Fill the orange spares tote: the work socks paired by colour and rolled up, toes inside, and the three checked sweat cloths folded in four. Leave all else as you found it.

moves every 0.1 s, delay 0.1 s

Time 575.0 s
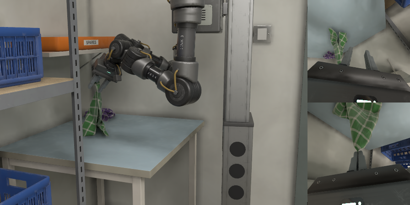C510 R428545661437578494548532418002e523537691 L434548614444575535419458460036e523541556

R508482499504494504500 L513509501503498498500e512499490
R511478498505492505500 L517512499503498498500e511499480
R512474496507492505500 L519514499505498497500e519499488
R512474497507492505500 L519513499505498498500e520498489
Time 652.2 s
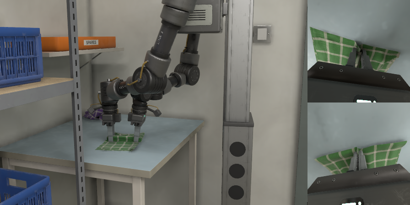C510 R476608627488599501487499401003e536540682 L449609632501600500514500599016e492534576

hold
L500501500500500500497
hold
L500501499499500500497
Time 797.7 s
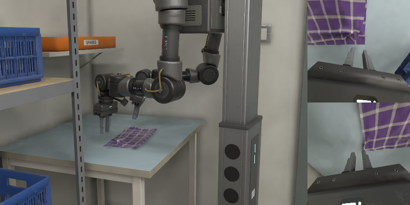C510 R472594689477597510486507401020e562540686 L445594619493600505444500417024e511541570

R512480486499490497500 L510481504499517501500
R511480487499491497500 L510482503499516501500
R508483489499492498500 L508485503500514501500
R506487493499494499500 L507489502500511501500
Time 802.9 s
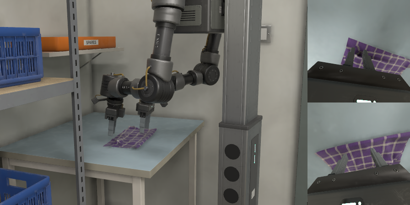C510 R484600644488599504474500403069e559539675 L450598622485598510515492599024e498540559

hold
R500503500 L501503500500501500495
R501506500 L502506500499502501500
R501509499 L504511499499504502500
R500511499 L504514498499505502500
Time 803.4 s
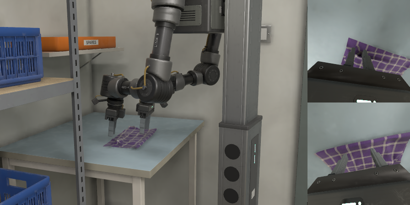C510 R485602644488599504474501403069e559539674 L450600622485598510517493598019e494539555

R499513499 L504516498500504501500
R499513499 L503516499500503501500
R500511500 L502513499
R501509500 L501510499
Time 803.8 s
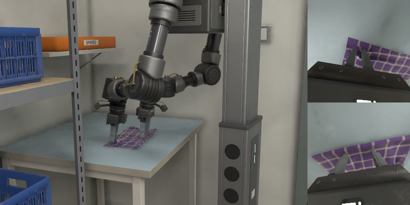C510 R484606643488599504474501403069e560539671 L452606621483598510522494597019e487536549

R501506500 L501506500
R500503500 L501504500
hold
hold
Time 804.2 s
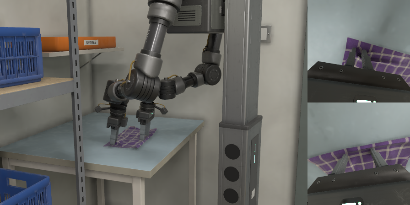C510 R484608643488599504474500403069e560539670 L452608621483598510522494597019e486536548

hold
L500501500500500500497
hold
hold
L500501500500500499497
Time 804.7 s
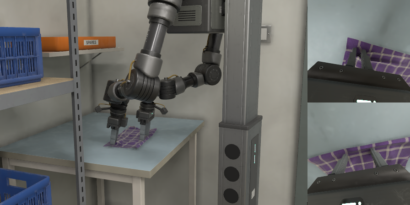C510 R484608643488599503474500403069e560539670 L452608621483598510522494597016e486536548

hold
L501501501500500500497
hold
L500501500500500500497
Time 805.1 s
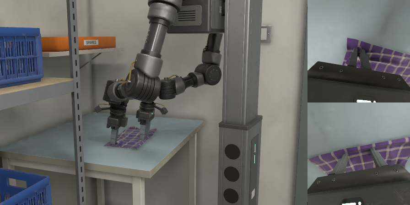C510 R484608643488599503474500403069e560539670 L452608621483598510522494597010e486536548

hold
hold
hold
L500501500500500500497
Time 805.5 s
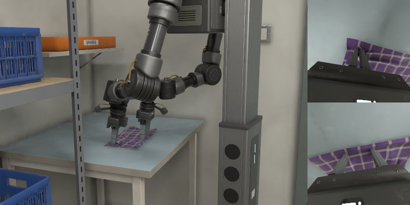C510 R484608643488599503474500403069e560539670 L452608621483598510522494597008e486536548

L500501500500500500506
L500501500500500500497
hold
hold
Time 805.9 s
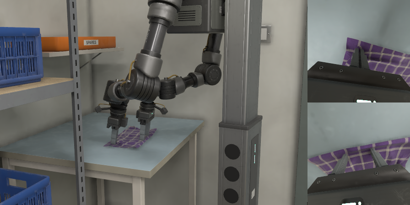C510 R484608643488599503474500403069e560539670 L452608621483598510522494597002e486536548

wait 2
L500499499500499500500
L499496499500498500506
L498494499501495499500
L497494498501492499500
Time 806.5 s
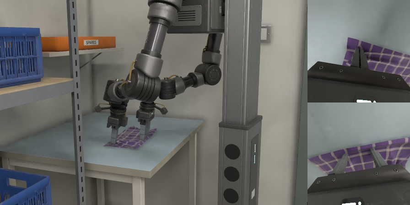C510 R484608643488599503474500403069e560539670 L452607621483598510520494598002e486536548

L497496497501488499500
L497497497501487499500
L496498496501486498500
L496499495501486498500
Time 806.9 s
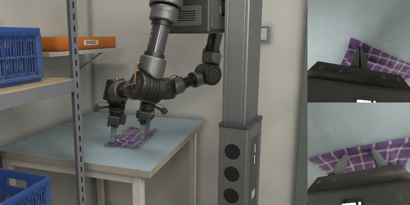C510 R484608643488599503474500403069e560539670 L450606620483598509505492600002e490537550

L496499496501486499500
L496499496501486499500
L496500496502486499500
L497501497502486499500
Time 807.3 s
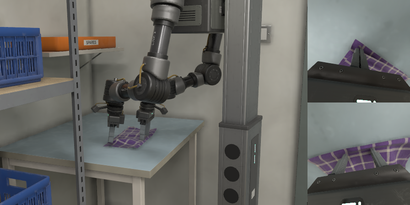C510 R484608643488599503474500403069e560539670 L449605618484598507486490598002e494538551

L497502497501486500500
L496502497501487500500
L497501496501489500500
L497501497501491500500
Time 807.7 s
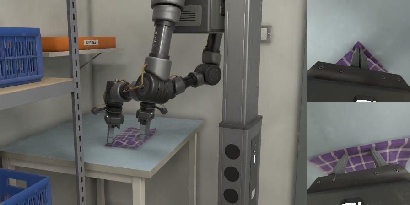C510 R484608643488599503474500403069e560539670 L448606617483598506468489594002e496539551

L499500499501494500500
L499501499
L500500500500499500500
hold
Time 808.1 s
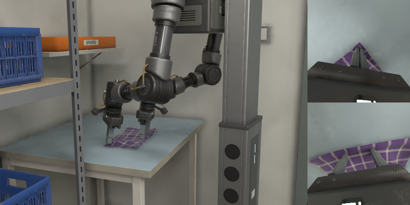C510 R484608643488599503474500403069e560539670 L447606616483598506461488591002e497539551

L500500500
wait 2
L499500500500500500513
L499501499
hold
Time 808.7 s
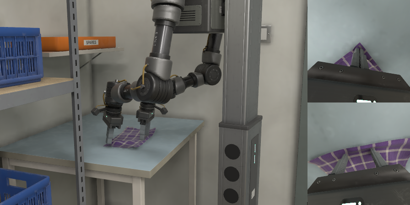C510 R484608643488599503474500403069e560539670 L447606616483598506461488591004e496539551

hold
L499501500
L499502499
hold
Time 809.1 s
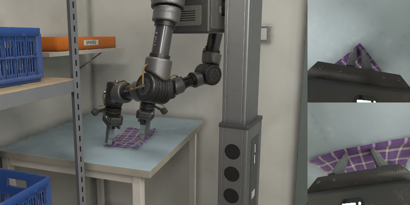C510 R484608643488599503474500403069e560539670 L447607616483598506461488591015e496538551

hold
hold
L500497501
L500493500500501499500
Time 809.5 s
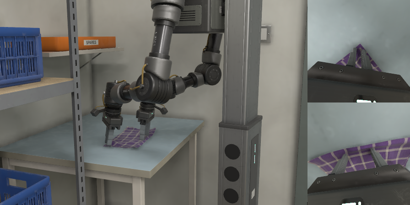C510 R484608643488599503474500403069e560539670 L447607616483598506461488591015e496538551

L499488500500502499500
L499486499500502499500
L499487500499502499500
L499490499
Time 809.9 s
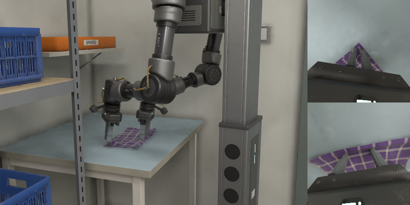C510 R484608643488599503474500403069e560539670 L446602615484599506463488592015e500540554

L499493500
hold
L500499500
hold
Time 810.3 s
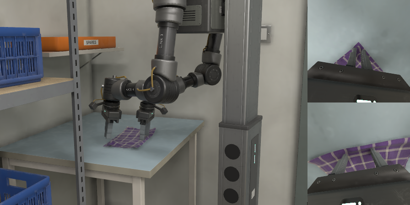C510 R484608643488599503474500403069e560539670 L446600615485599506464489593015e503540557

hold
hold
L502498505500504499540
L504496511500507498540
L506494518499512498540
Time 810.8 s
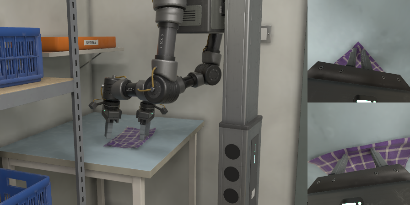C510 R484608643488599503474500403069e560539670 L447599617486599506468489594015e504541561

L507492523499515497540
L509491525498516497540
L509492527498516497540
L509495528498516497528
